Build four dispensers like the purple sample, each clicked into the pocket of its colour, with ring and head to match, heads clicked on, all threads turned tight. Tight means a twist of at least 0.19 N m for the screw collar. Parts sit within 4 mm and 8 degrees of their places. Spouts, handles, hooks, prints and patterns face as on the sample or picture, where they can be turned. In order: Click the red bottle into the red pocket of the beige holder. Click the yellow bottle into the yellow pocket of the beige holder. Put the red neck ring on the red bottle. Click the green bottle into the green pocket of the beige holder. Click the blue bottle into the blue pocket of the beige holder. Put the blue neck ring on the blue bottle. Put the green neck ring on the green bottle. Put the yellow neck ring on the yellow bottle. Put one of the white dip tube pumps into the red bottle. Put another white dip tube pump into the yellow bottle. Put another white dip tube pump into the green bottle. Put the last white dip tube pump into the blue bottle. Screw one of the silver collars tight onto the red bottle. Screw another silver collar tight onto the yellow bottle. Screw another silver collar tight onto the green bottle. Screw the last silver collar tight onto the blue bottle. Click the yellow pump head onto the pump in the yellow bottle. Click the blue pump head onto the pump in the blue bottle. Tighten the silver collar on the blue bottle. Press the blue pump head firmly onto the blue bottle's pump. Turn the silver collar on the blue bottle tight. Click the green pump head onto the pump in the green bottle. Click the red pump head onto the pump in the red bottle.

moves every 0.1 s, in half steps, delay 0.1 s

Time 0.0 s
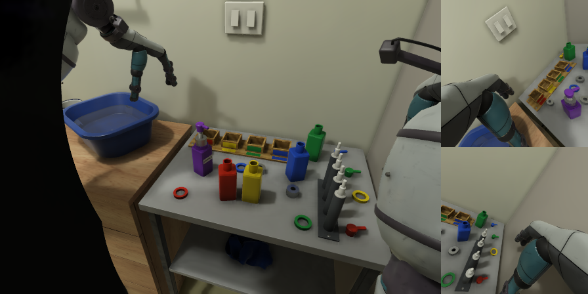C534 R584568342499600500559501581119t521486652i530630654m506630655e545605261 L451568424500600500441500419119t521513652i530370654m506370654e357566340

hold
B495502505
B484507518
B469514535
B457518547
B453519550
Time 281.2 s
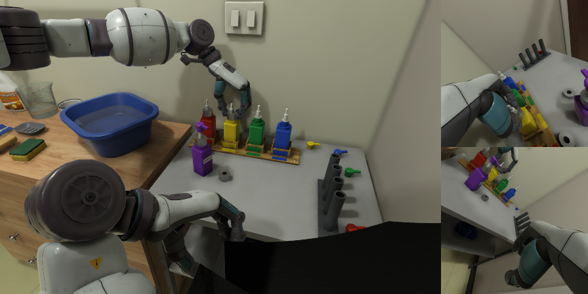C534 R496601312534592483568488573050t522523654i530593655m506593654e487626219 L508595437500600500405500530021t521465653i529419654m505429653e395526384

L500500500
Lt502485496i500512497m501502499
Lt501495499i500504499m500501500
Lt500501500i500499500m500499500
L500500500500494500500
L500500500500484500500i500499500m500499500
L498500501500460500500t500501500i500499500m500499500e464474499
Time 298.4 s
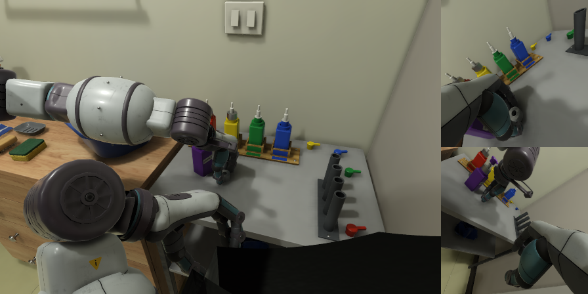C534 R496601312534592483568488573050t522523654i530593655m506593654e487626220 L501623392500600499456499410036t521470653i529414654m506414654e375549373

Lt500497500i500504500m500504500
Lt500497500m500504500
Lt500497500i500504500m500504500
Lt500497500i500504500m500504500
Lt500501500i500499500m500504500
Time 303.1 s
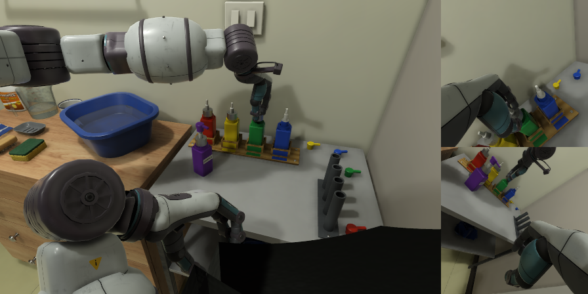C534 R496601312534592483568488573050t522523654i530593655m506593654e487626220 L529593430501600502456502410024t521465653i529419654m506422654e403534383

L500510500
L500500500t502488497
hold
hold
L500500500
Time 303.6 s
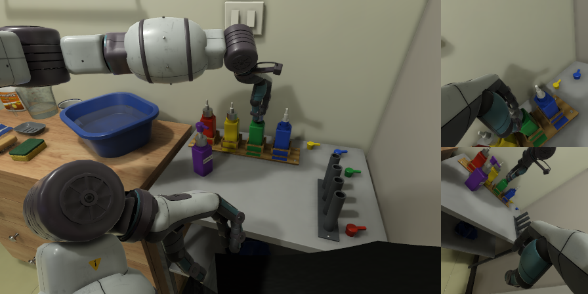C534 R496601312534592483568488573050t522523654i530593655m506593654e487626220 L529593430501600502456502410024t522465653i529419654m506422654e403535383

hold
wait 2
L500500500500536500500t502484496i500511497m500505498
L502500499500570500500t502483496i500512497m500506498e462482500
L496502502500580500500e464470504
L498500501499572498500
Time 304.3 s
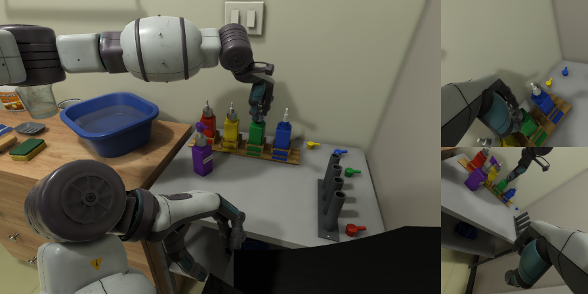C534 R496601312534592483568488573050t522523654i530593655m506593654e487626220 L529593430501600501431501428023t522465653i530420655m506422654e398531383

L498502501499568498500
L501502502499568498500
L501502502499566498500
L500502500499566498500
L500502500500568500500e539516499
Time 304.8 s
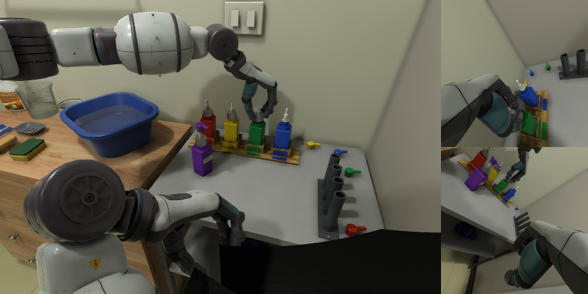C534 R496601312534592483568488573050t522523654i530593655m506593654e487626220 L529593430501600501402502479023t522465653i530420655m506423654e399532383

L500502500498570501500
L502502499497552499500
L502502499497526499500
L500502500500506500500
L500502500
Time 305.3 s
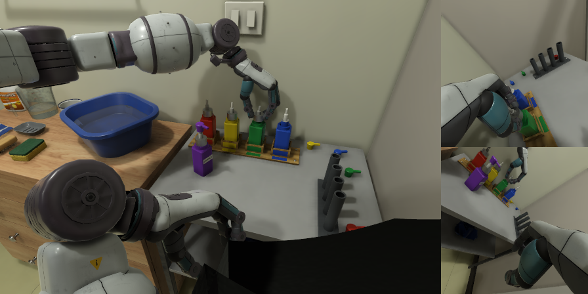C534 R496601312534592483568488573050t522523654i530593655m506593654e487626219 L529593430502600499402502521023t522465653i530420655m505423654e407535383

Lt500485496i500511497m501505498
Lt500493498i500505498m500502499
Lt500501500i500499500m499500500
L500502500500494500500m500499500
L500502500500488500500i500499500m500499500
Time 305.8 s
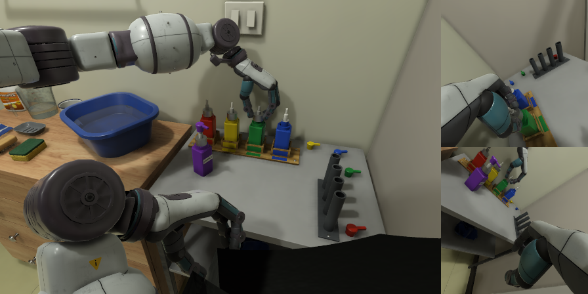C534 R496601312534592483568488573050t522523654i530593655m506593654e487626219 L529593430502600500402502521026t522466653i530419655m505422654e407535383

L500500500500470500500t501500500i500499500m500499500e472488502
L498500501500450500500t500501500i500498500m500498500
L498498501500436500500t500504500i500496500m500496500
L500500500500432500500t500504500
L501498502500432500500t500502500i500498500m500498500
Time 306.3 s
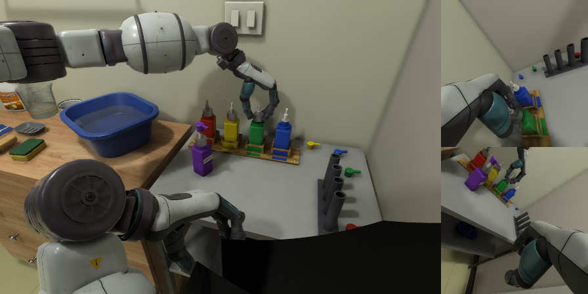C534 R496601312534592483568488573050t522523654i530593655m506593654e487626220 L529593430501600500402501482032t522469653i530415655m505418654e399530383

L500500500500434500500m500498500
L500500500500434500500t500499500i500501500
L501500502500428500500
L501500502502424499500
L501500502503418501500
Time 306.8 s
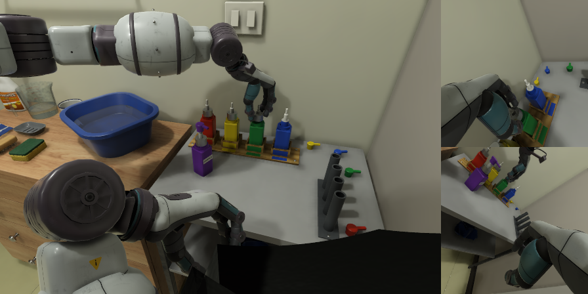C534 R496601312534592483568488573050t522523654i530593655m506593654e487626220 L529593430501600499425500434034t522470653i530415655m505416654e398529384

L499500503501406502500m501499500
L499502503499394503500e587514501
L499502503499388503500
L502500504500386504500e622514491
L501500502500384504500
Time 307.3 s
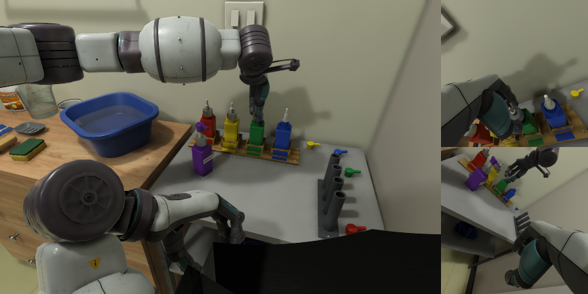C534 R496601312534592483568488573050t522523654i530593655m506593654e487626220 L528593431502600500511499401034t522470653i530415655m506415654e420535383

L498500501500382504500t499499500e632516475
L497504499497384504500e629494474
L497504499497388504500e623454479
L499500498498400505500e609426482
L498496501498422505500e584430482
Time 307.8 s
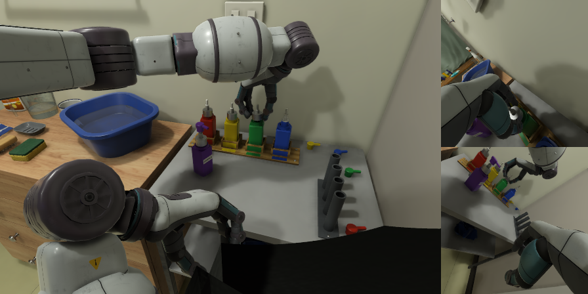C534 R496601312535592483568488573050t522523654i530593655m506593654e487626220 L528594432502600500586498449033t521469653i530415655m506415654e444533378

L498494501499456503500
hold
hold
hold
hold
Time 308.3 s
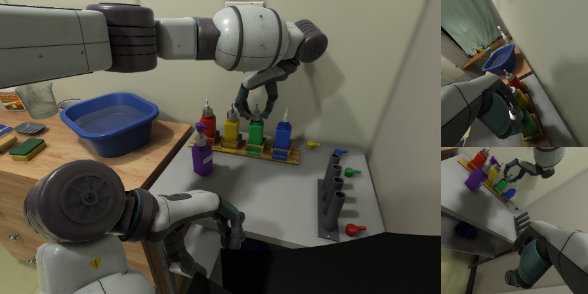C534 R496601312534592483568488573050t522523654i530593655m506593654e487626220 L528593432500600501599500484034t521469653i530415655m506415654e455525376

L498502501i500503500m500502500e501490502
L497502504498502501500i500505500m500505500e498484501
L497500504500508500500i500505500e494480505
L498500501500518500500i500505500m500505500e483482510
L500498500500548500500i500501500m500505500
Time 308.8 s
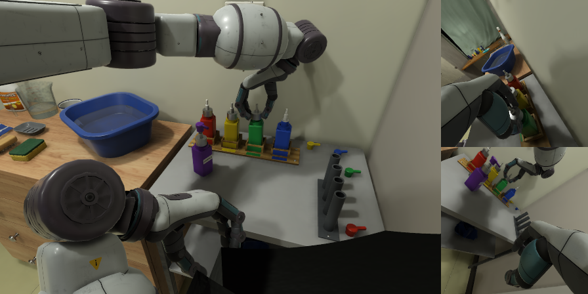C534 R496601312534592483568488573050t522523654i530593655m506593654e487626220 L527594433500600500598500481030t521469653i530419655m506419654e455522377

L502500499500580500500m500505500e425470529
L501498497502602499500m500505500
L500498496499612498500t500497500i500502500m499500500e388462531
L502498495499616498500t501491498i500506498m500501499
L503496496499616498500t501484496i499511497m500502498
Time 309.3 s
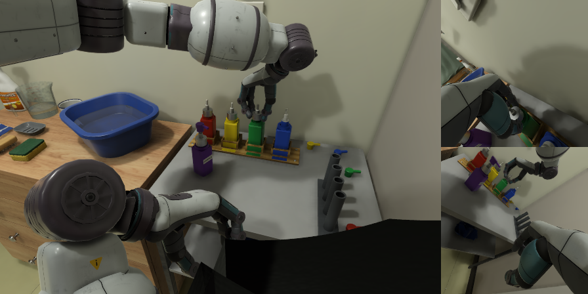C534 R496601312534592483568488573050t522523654i530593655m506593654e487626220 L528594432499600500563500422027t521470654i530420655m506425655e436515383

L503500496501616497500t502481495i499513496m500504498
L501498497500614496500e384492508
L501498497498606496500i500514496m500504499
L501498497498598496500e420494498
L500498496498588496500t501483496
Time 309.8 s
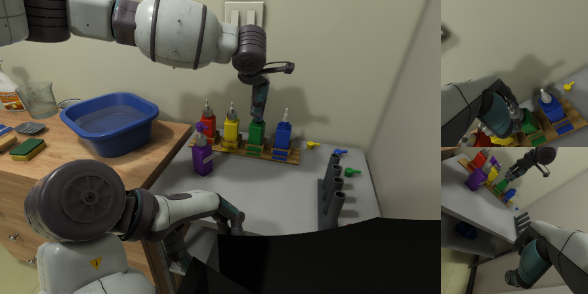C534 R496601312534592483568488573050t522523654i530593655m506593654e487626220 L528594431498600500468499405023t521466653i530420655m506426653e409511386

L500498496498576496500
L502498495499566498500e475498499
L502498495497564499500
L501498493497562499500
L502498495496560497500t505485496i499516495
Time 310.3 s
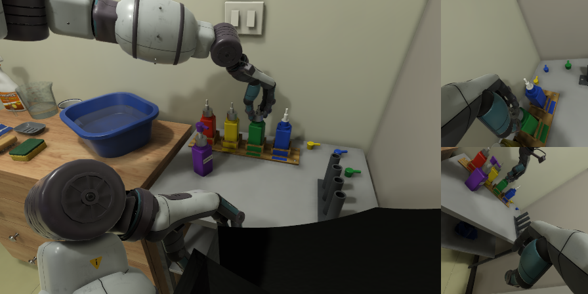C534 R496601312534592483568488573050t522523654i530593655m506593654e487626220 L528594431499600501416499446022t519465653i531419655m505425654e400511386

L501498493499558498500
L501496493499558498500e512560497
L501496493498564501500e525588492
L499498494498570501500e544588490
L500498491498554501500
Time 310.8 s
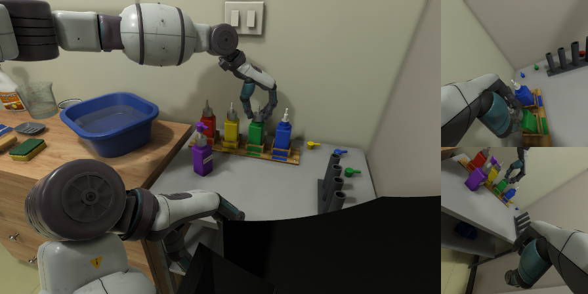C534 R496601312534592483568488573050t522523654i530593655m506593654e487626220 L529594431500600501400500497023t519465653i530420655m505425654e402524385

L501496493498526501500
L498496492498508501500
hold
Lt507483496i499514496
L499498498500500500500
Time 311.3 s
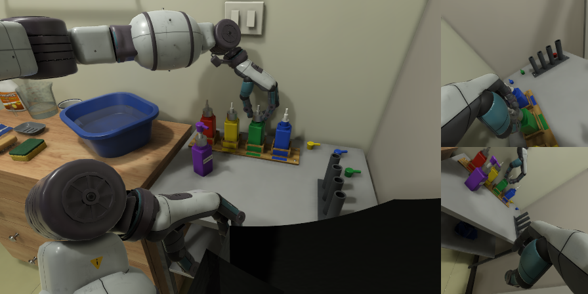C534 R496601312534592483568488573050t522523654i530593655m506593654e487626220 L529594431500600501402500522023t518466653i530420655m505425654e407530384

hold
hold
hold
hold
L499500498500500500500
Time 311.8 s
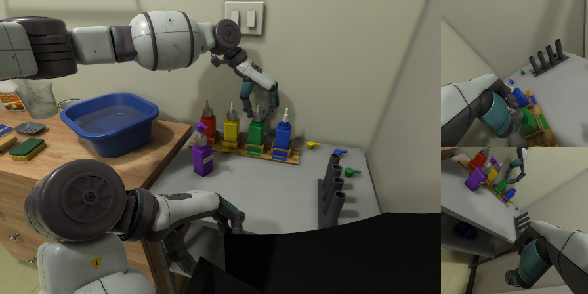C534 R496601312534592483568488573050t522523654i530593655m506593654e487626220 L529594431501600501402500522023t520466653i530420655m505425654e407531384

hold
hold
hold
L500498496498498501500t503490498i500509498m500502499
L498498492497496504500t500498500i500502500m500501500
L498498492497492504500t500501500i500499500m500499500
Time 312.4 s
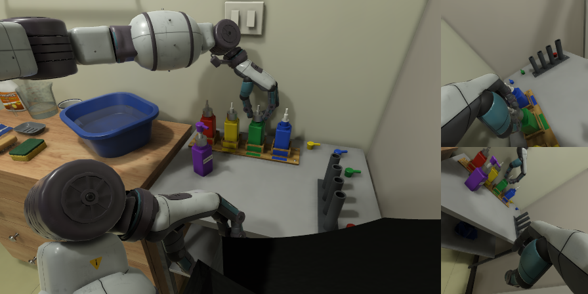C534 R496601312534592483568488573050t522523654i530593655m506593654e487626220 L529594431501600501402501521023t520466653i530420655m505426654e407531384

L499498494498484501500
L499498494498464501500t501501500i500499500m500499500
L498498496500444500500i500499500
L499498498500434500500t501503500i500496500m500497500e457464503
L500498500499434498500t501504500i500496500m501497499e468474502
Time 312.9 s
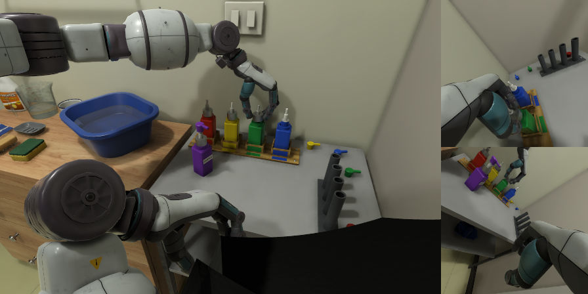C534 R496601312534592483568488573050t522523654i530593655m506593654e487626220 L529594430499600500400499491028t520468653i530418655m505421655e400526384

L499498503499434498500t500503500
L498502501499434498500t500500499m501499499
L501498502500432500500t500499500m500500499
L500498500500428500500t500499500m500501499
L503496501502426499500
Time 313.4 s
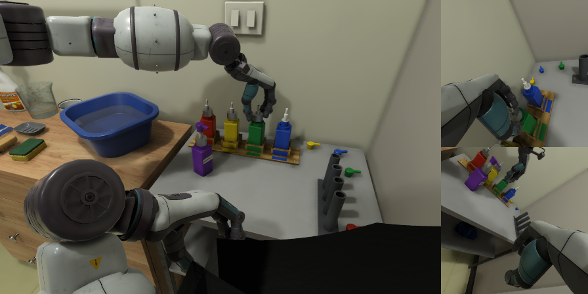C534 R495601312534592483568488573050t522523654i530593655m506593654e487626220 L528594430500600499422499438034t520471653i530414655m506418654e398523385

L501500502502418499500e538506502
L502500504500406500500m500502500
L502498504500396500500e582508501
L501500502501390502500m500499501
L499500503502384504500t500499500m500496501e616514493
